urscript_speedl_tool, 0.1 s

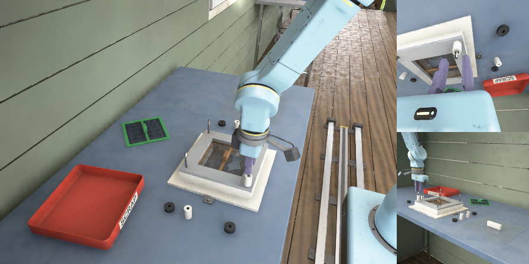R 118 474 517, 0 100 -1, -38 -1 -92, 28. Base. Camera 585, 0 58 81, 100 0 0

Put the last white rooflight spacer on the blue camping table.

speedl(in_tool([0.000, 0.001, 0.123, 0.00, 0.00, 0.00]), a=5)
rq_move(157)
set_base([0.000, 0.000, 0.00])
